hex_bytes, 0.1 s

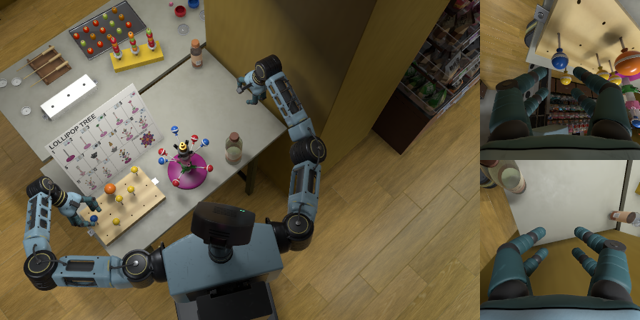R 74 1625 918, -25 96 11, -56 -24 79, 40, tips 18 -28 131, 19 28 131, -19 27 131, -19 -28 131. L -480 1762 489, 57 80 -18, 30 0 95, 37, tips 19 26 131, 19 -27 131, -19 -27 131, -19 26 131. Base. Camera 1897, 2 93 37, 100 -3 0

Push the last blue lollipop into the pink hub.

800800800800800800A3980080080080080080080080080080080080082580485C800800800BF17FF7A780080084E7FC80084B7FE8007BC80C800800800
